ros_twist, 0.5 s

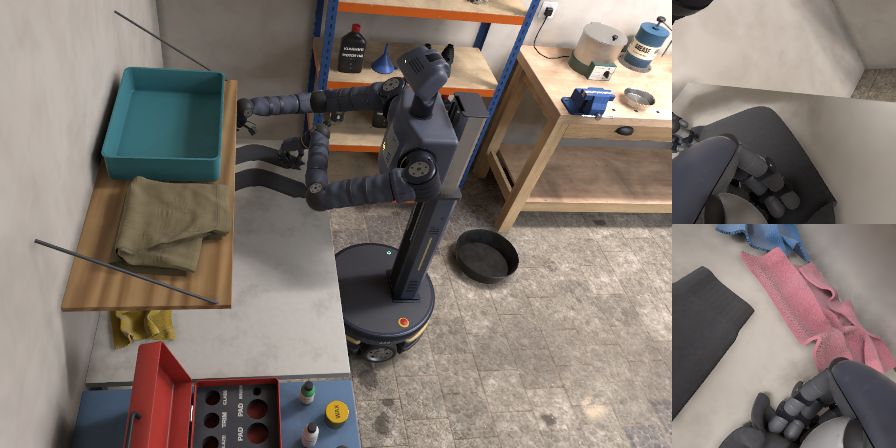R 696 -205 816, 1 -1 -100, 87 49 0, 17, tips 15 28 124, 21 60 126, 4 62 125, -13 62 122, -28 66 109. L 426 -215 817, 4 -2 -100, -84 54 -5, 21, tips 14 -25 125, 21 -60 126, 4 -61 125, -13 -61 122, -28 -62 109. Base. Camera 598 1382 2204, -17 -66 -73, -99 10 13

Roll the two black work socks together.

right_twist: {linear: {x: -0.011, y: -0.006, z: -0.003}, angular: {x: 0.00, y: 0.00, z: 0.00}}
right_gripper: {position: 0.002}
right_thumb: {thumb_x: -0.002, thumb_y: 0.010, thumb_z: 0.000}
right_index: {index_x: 0.000, index_y: -0.009, index_z: 0.000}
right_middle: {middle_x: 0.000, middle_y: -0.012, middle_z: 0.000}
right_ring: {ring_x: 0.000, ring_y: -0.015, ring_z: 0.000}
right_little: {little_x: 0.000, little_y: -0.019, little_z: 0.000}
left_twist: {linear: {x: 0.013, y: -0.008, z: 0.000}, angular: {x: 0.00, y: 0.00, z: 0.00}}
left_gripper: {position: 0.000}
left_thumb: {thumb_x: 0.002, thumb_y: -0.017, thumb_z: -0.001}
left_index: {index_x: 0.000, index_y: 0.019, index_z: -0.001}
left_middle: {middle_x: 0.000, middle_y: 0.015, middle_z: 0.000}
left_ring: {ring_x: 0.000, ring_y: 0.017, ring_z: 0.000}
left_little: {little_x: -0.001, little_y: 0.016, little_z: 0.000}
cmd_vel: {linear: {x: 0.000, y: 0.000}, angular: {z: 0.000}}
